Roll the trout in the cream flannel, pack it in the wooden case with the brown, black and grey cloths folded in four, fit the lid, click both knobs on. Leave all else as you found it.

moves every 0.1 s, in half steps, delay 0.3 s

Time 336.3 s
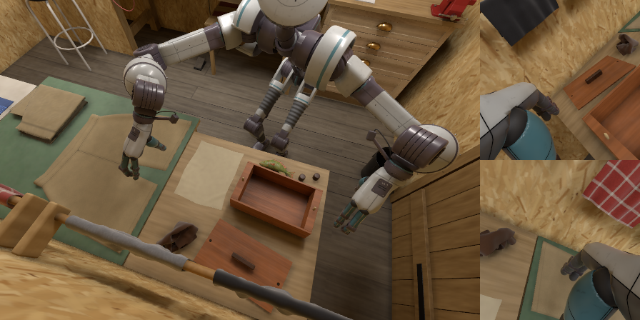C561 R417685345500600500441500419119t521486652i530630654m506630655e398674469 L585669299499600499559501581119t521513652i530370654m506370654e680684365

hold
R512500507t500503501i500497501m500496500
R530498518500498500500t500507501i500493501m500493500
R543496527500496500500t500510501i500490501m500490500
R551496530500494500500t500510500i500490500m500490500
R556498532t500510500i500491500m500489500
R563498532503494499500t500510500i500490500m500489500
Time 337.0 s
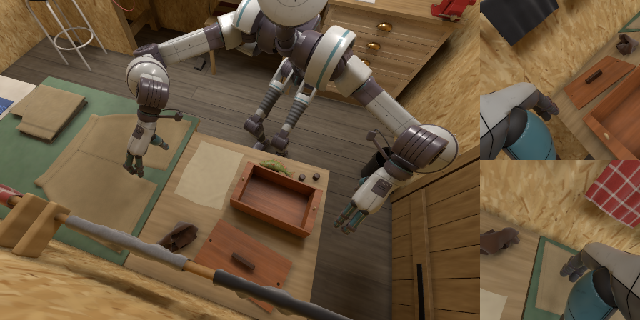C561 R424684349500600499443499418105t522495653i530620655m506621654e398674470 L585669299499600499559501581119t521513652i530370654m506370654e680684365

R567496532503494499500t500506500i500490500m500490500
R571496533500494500500t500505500i500497500m500495500
R575498533500494500500t500505500i500497500m500497500
R580498532503492499500t500510500i500496500m500497500
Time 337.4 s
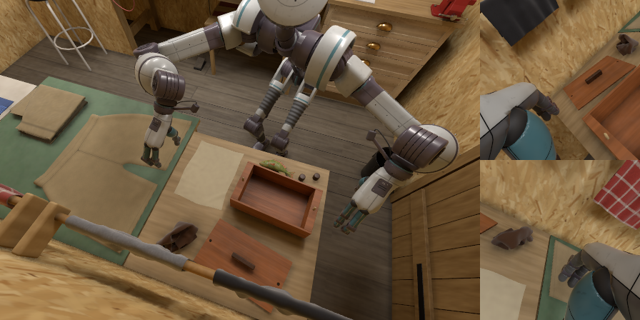C561 R438684356500600499446499416081t522506653i530607655m506608654e398674471 L585670299499600499559501581119t521513652i530370654m506370654e680684365

R583498529503492499500t500501500i500500499m500499500
R586498526501492498500t500504500i500498500m500498500e508484473
R588500522503494499500t500498500i500501500m500501500e505472470
R589500519503492499500e506454466
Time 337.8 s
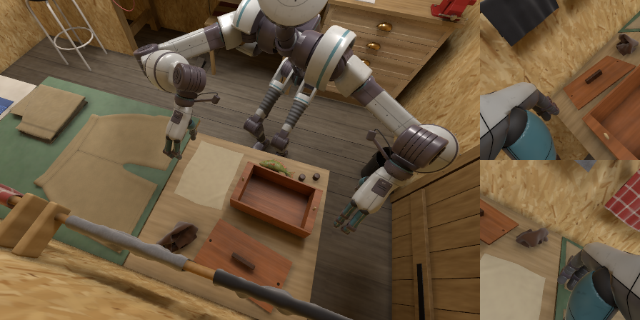C561 R453683362499600499450499413072t522513653i530605655m506606655e399675468 L585669299499600499559501581119t521513652i530370654m506370654e680684365

R591500515501492498500m500501500e507454464
R590498511501492498500e512448457
R589500508501494498500t500499500e516454451
R590502504501494498500e522446446
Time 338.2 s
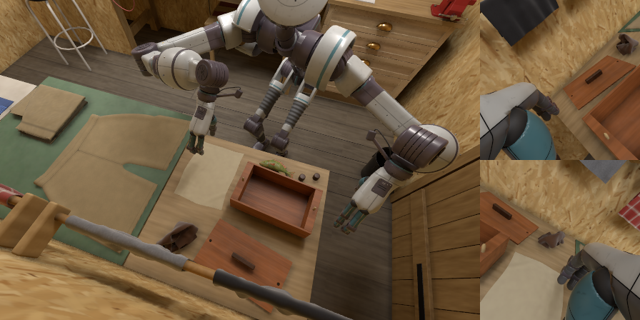C561 R475684367500600499456499410074t521511653i530606655m506606654e400666461 L585669299499600499559501581119t521513652i530370654m506370654e680684365

R590506504501494498500e528448442
R591506502500494500500e535458436
R590508500500494500500e539452436
R587508496501494498500e540458438
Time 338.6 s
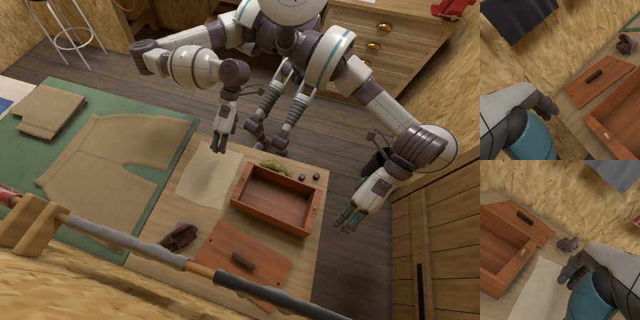C561 R495684369500600500460499408075t521511653i530606655m506606654e405655449 L585670299499600499559501581119t521513652i530370654m506370654e680684365

R582510497501494498500e545478438
R581512494501494498500e548464441
R576512490500494500500e548456446
R572510491500496500500
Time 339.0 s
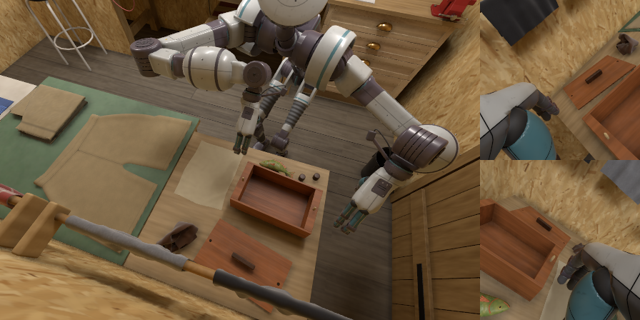C561 R514687368500600500464500407075t521511653i530606655m506606654e414647435 L585669299499600499559501581119t521513652i530370654m506370654e680684365

R567510491501496498500
R564512490501496498500e546470457
R558510488498496499500e546456464
R554506488498496499500e542474467
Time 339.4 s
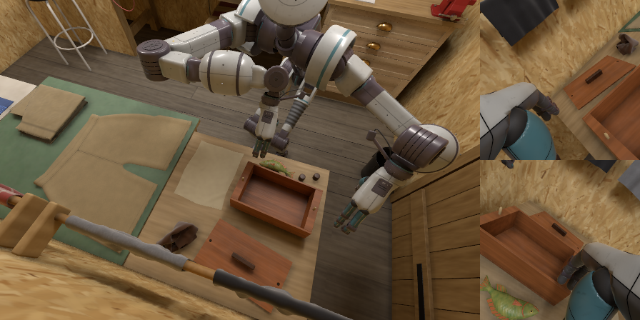C561 R528689367500600500467500406075t521511653i530606655m506606654e425641423 L585669299499600499559501581119t521513652i530370654m506370654e680684365

R535506492
R514504497
hold
hold
